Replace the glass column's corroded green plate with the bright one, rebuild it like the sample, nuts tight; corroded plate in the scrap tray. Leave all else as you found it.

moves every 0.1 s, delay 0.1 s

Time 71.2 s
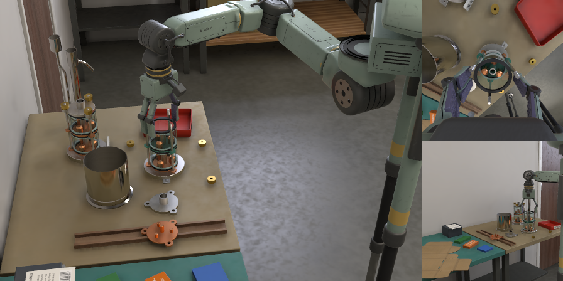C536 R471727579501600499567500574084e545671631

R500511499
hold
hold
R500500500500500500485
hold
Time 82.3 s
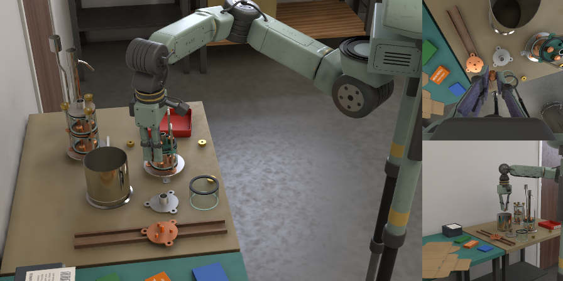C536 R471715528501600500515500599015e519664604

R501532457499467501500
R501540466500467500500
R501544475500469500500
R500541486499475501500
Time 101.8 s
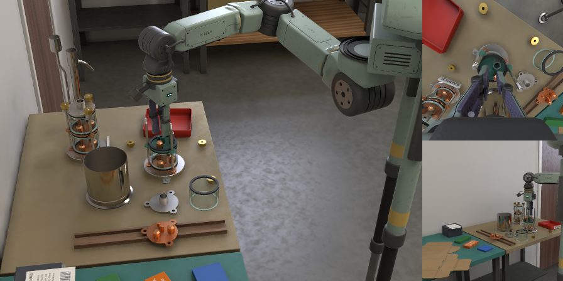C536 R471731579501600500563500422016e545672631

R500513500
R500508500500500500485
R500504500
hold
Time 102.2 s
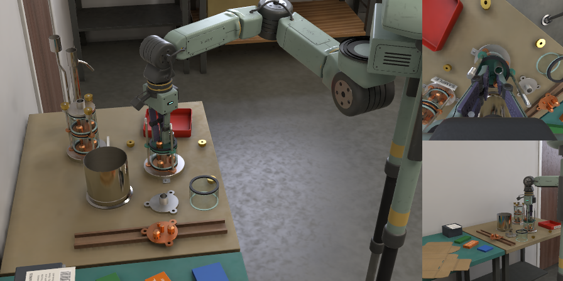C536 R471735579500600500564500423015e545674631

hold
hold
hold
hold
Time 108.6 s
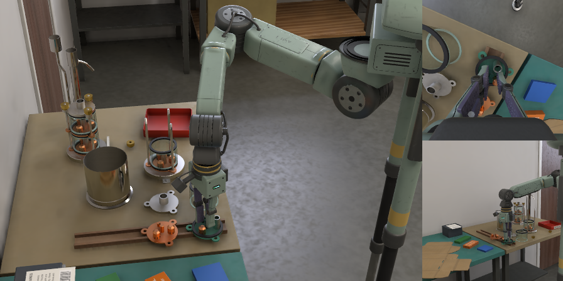C536 R502750514500600500551499414022e516669602

R500500500500500500540
R500500500500500500540
R500500500500500500540
R500500500500500500532
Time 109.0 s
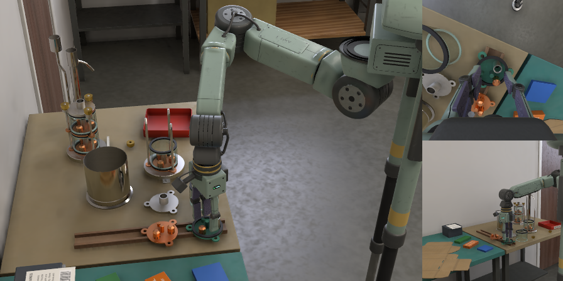C536 R501750514500600500551499414056e516669602

hold
hold
hold
hold
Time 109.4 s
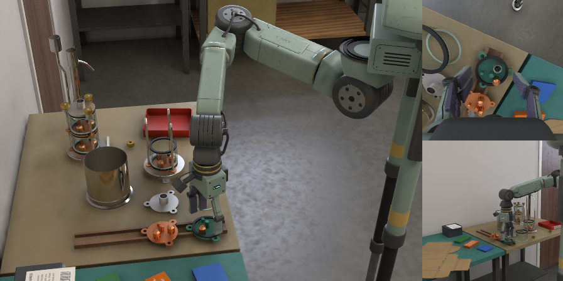C536 R501750514500600500551499414084e516669602

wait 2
R500504501
R500508501
R500510501
R500510500
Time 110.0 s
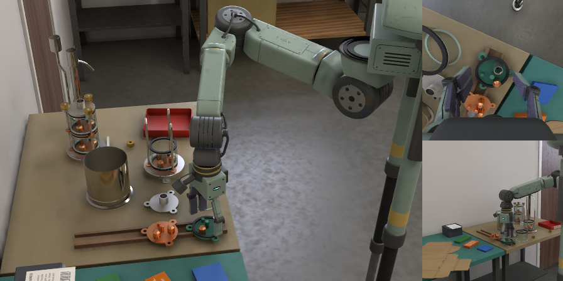C536 R501752515501600500551499414083e516670602

R500506500
hold
hold
R500500500500500500487
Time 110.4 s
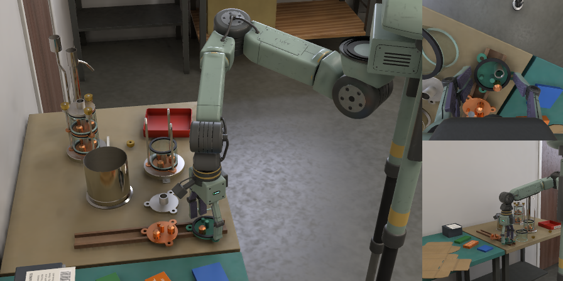C536 R501754515501600500551499414083e516671602

hold
hold
hold
hold
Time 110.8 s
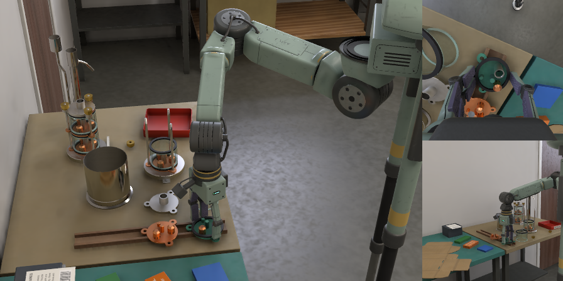C536 R501754515501600500551499414070e516671602

hold
hold
hold
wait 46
R500497500
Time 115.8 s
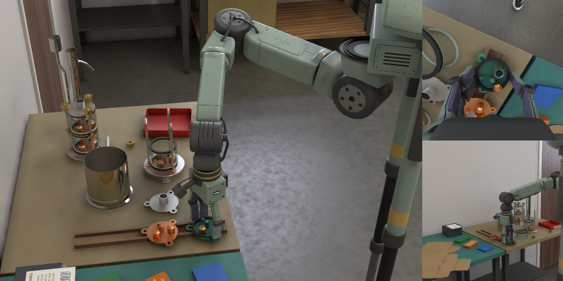C536 R501754515501600500551499414070e516671602

R500491500
R500484500
R500479500
R496480500
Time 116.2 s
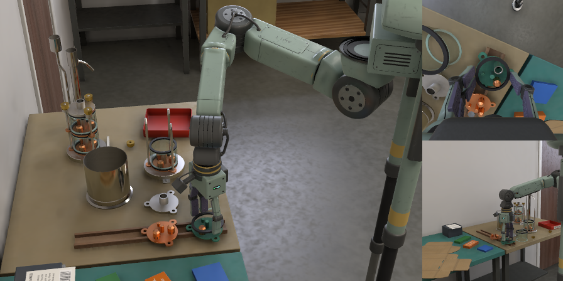C536 R501749515500600499551499414070e517669602

R490486499501501500500
R478492497500502500500
R464497496500502500500
R456501495500502500500
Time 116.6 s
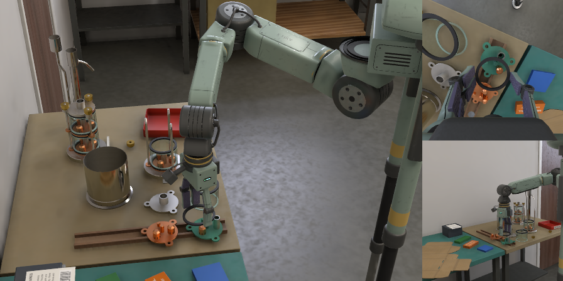C536 R492743513500600500549500413070e516666599

R453503494500503500500
R461507495
R474513497500502501500
R486518498500502501500
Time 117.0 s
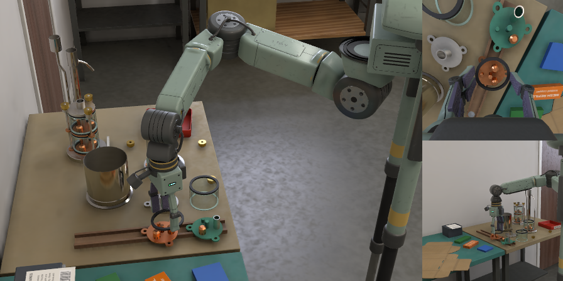C536 R477746511501600500546499411070e512669594

R495518499
R499514500
R501511500
R500507500500500501510
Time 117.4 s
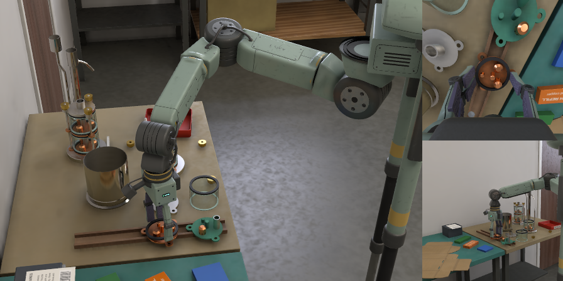C536 R474753511501600500545500411070e510673592

R500503500
R500501500500500500500
R500500500
hold
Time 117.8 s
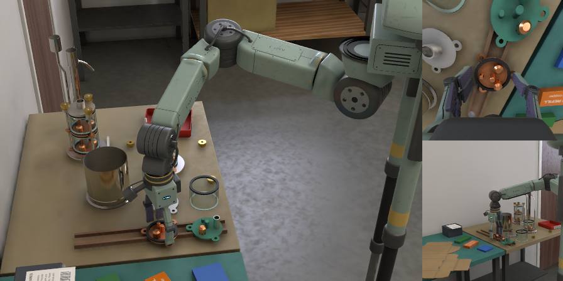C536 R474754511500600500545500411080e510674592

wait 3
R500496500
R501492500
R501489500
R500490499
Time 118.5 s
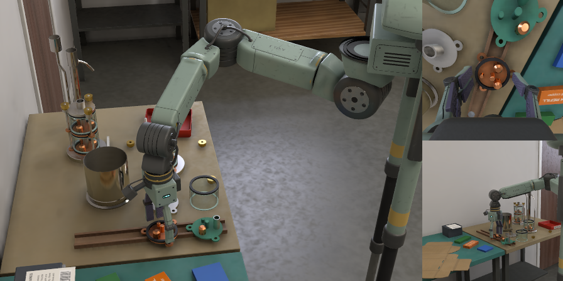C536 R475752511500600500545500411080e510673592

R500495499
hold
hold
R500500500500500500460
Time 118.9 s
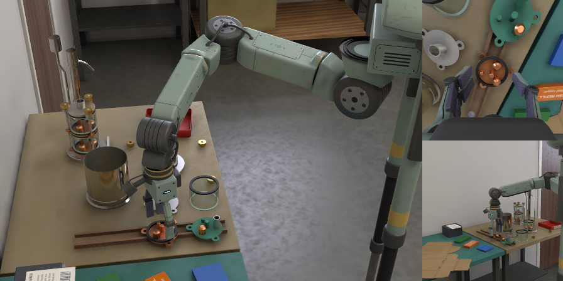C536 R475750510500600500545500411080e511672592

R500500500500500500460
R500500500500500500460
R500500500500500500460
R500500500500500500460
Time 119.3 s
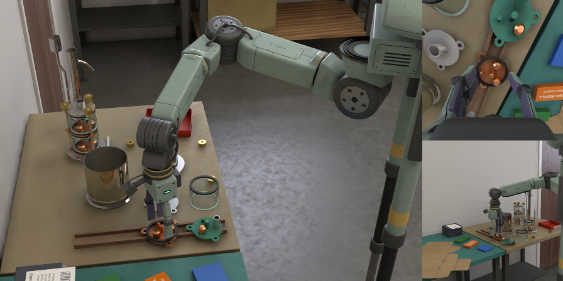C536 R475750510500600500545500411056e511672592

R500500500500500500460
hold
hold
hold
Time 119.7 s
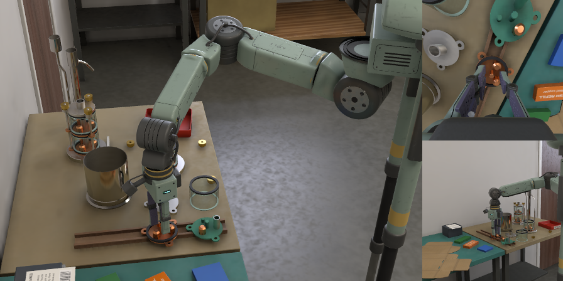C536 R475750510500600500545500411024e511672592

hold
R500501500
R500503500
R500505500
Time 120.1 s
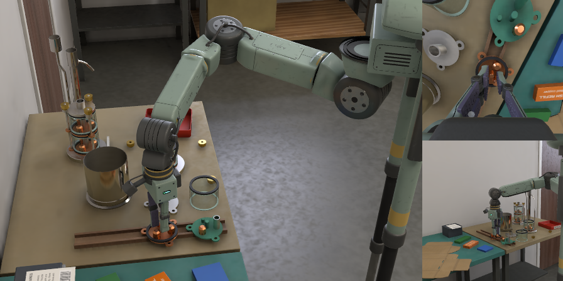C536 R475750510500600500545500411016e511672592

R500505500
R500504500
hold
hold
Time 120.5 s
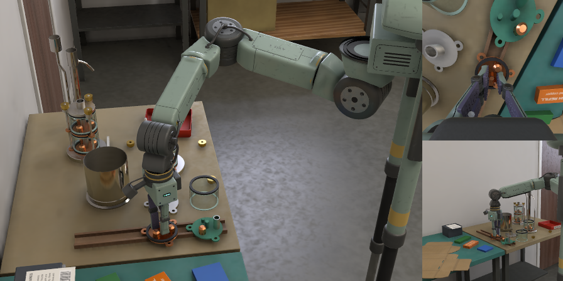C536 R475752510500600500545500411016e510673592

R500500500500500500484
hold
hold
hold
hold
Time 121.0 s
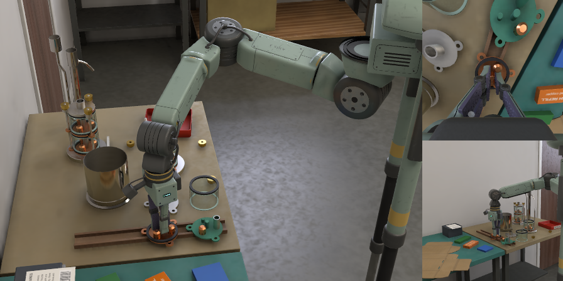C536 R475752510500600500545500411008e510673592

hold
hold
hold
hold
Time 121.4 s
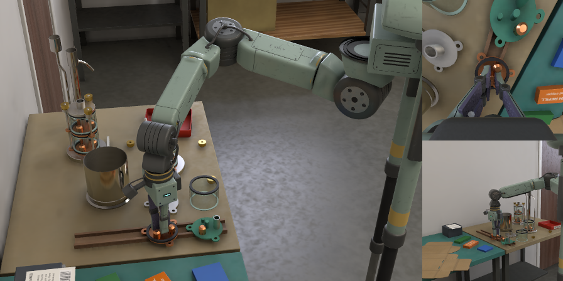C536 R475752510500600500545500411008e510673592

hold
R500495500
R500490500
R500483500
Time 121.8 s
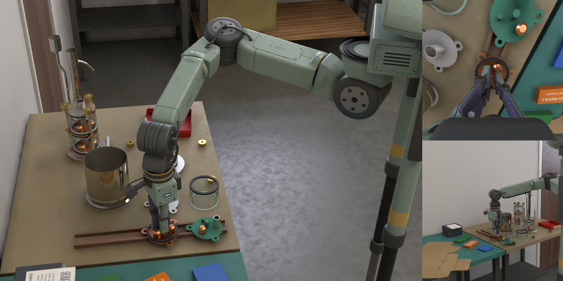C536 R475751510500600500545500411007e511672592

R500479500
R499474501500499500500
R499469503500498500500
R500463508500497500500
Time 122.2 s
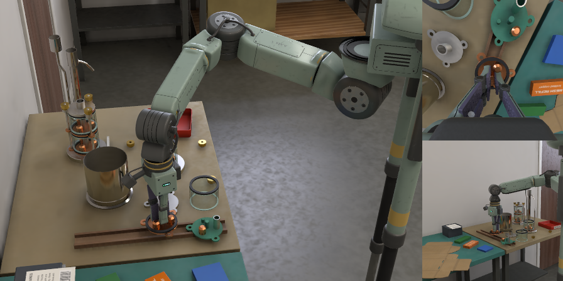C536 R475741511500600500546500411007e512666593

R500457512500497500500
R500456520500497500500
R499458528500496500500e516486519
R499464535500496500500
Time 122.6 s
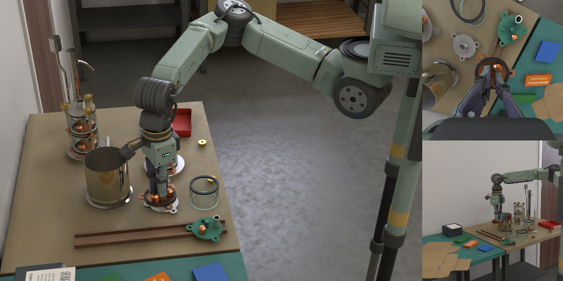C536 R474723518500600499550500413007e518659599

R498470542500496499500
R498477547501496499500
R498483549501496500500
R499489550500496500500
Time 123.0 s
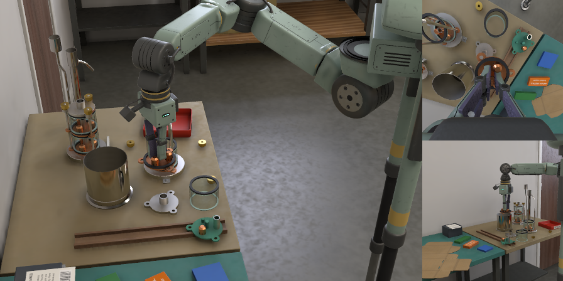C536 R473712533500600499555499416007e525656608

R499493551500497500500
R498496552500497500500
R498498552501497500500
R499499549501497500500
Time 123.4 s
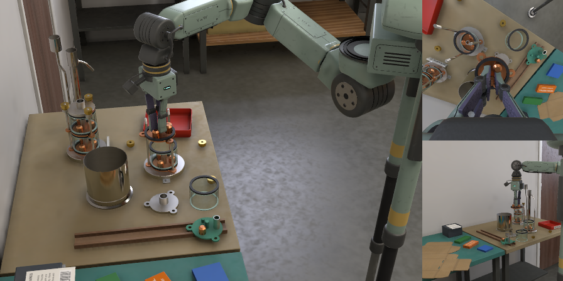C536 R472709555500600499559499419007e536657620

R499500546501497500500
R499503539500498500500
R499506528500498500500
R499507515
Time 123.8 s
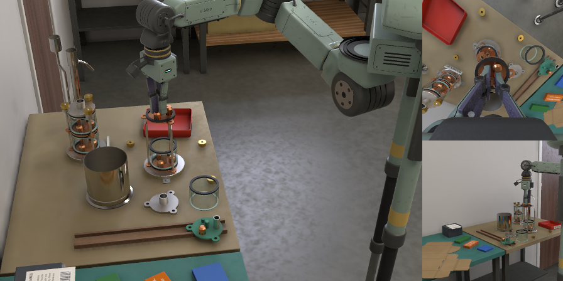C536 R471710577500600499562499422007e545660628

R500507505
R500505501
hold
hold
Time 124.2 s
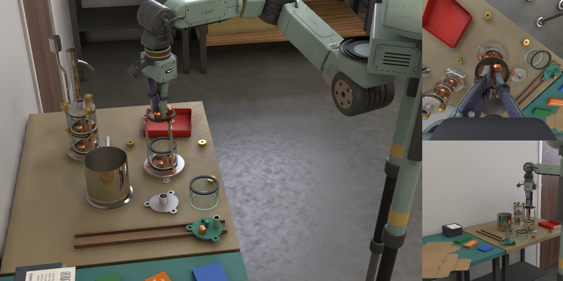C536 R470713579500600500563500423007e546661629

hold
hold
hold
R501498499
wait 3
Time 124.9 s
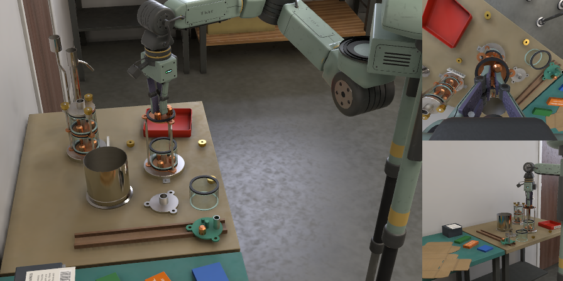C536 R471713579500600500563500422007e546661629

R500502500500501500500
R500505500
R500509500500501500500
R500513500
R500519500
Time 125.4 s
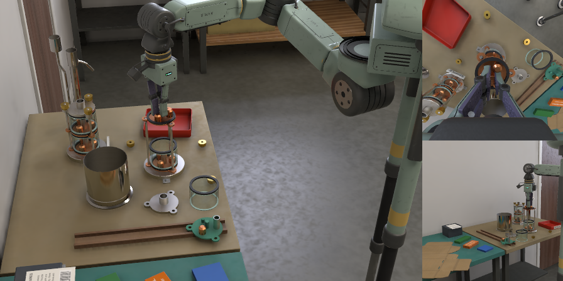C536 R471716579500600500562500422007e546663629

R500524500
R500527500
R500527500
R500525500
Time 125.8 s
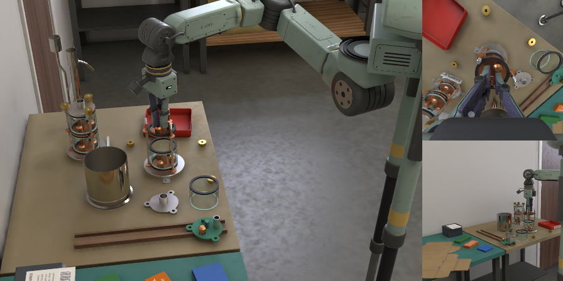C536 R471727579500600500562500422007e545668630

R500522500
R500514500
R500508500
R500503500
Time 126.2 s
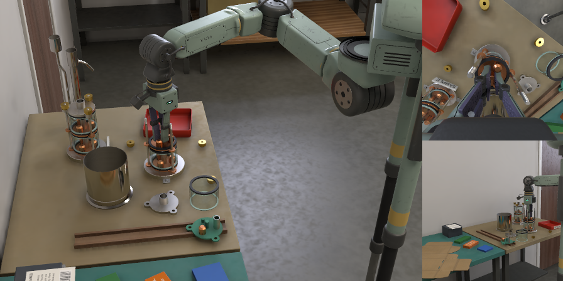C536 R471735579500600500562500422007e545672631

hold
hold
R500501500500500500510
R500501500500500500508
hold
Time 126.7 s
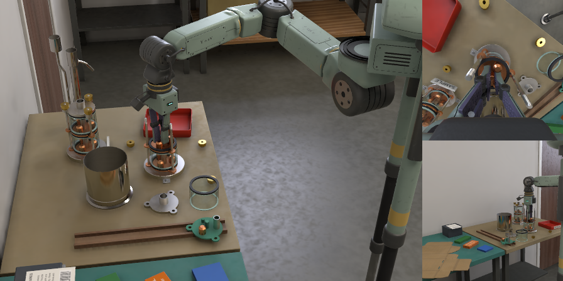C536 R471736579500600500562500422010e545672631

hold
R500496500
R500490500
R500479500
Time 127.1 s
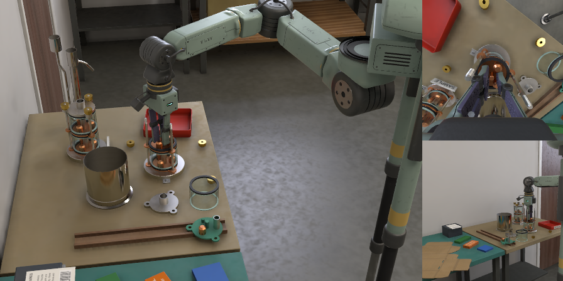C536 R471736579500600500562500422015e545672631

R500467500
R500460500
R500460500
R503466495500500500507
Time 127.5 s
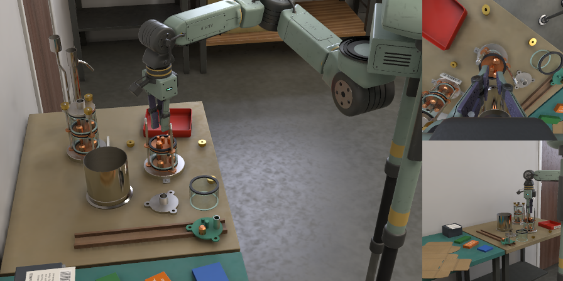C536 R471723579500600500562500422015e546666630

R508476485
R514486472e496494496
R520494460
R524499453
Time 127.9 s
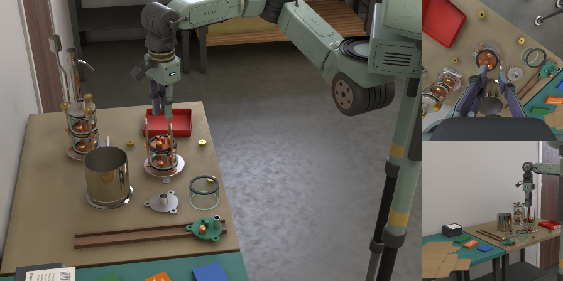C536 R474712573500600500562500422022e545660628

R526500451
R526501451
R526503452
R526505450
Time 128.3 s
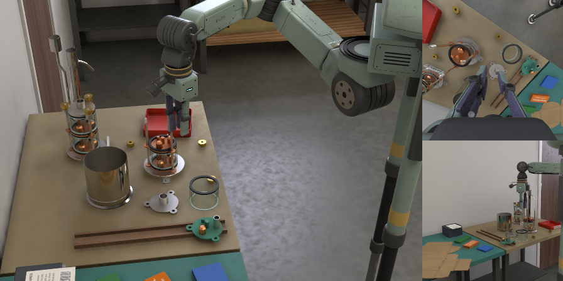C536 R487712550500600500562500422022e539656622

R525509451
R524515454
R523522455
R521530459
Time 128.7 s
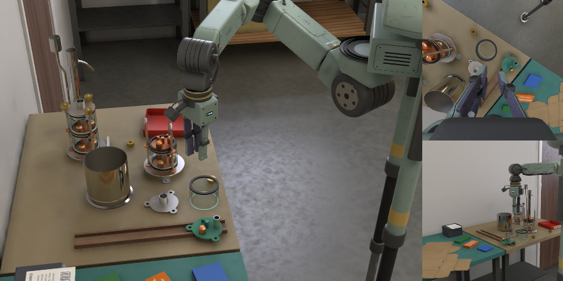C536 R499717529500600500562500422022e529654612

R517537466
R514542474
R509544484
R504538491
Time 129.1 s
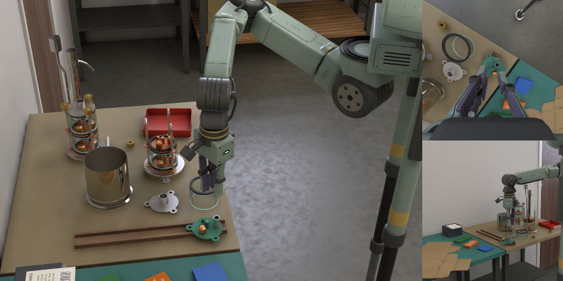C536 R506733516500600500562500422022e520659603

R501526497
R501515499
hold
hold
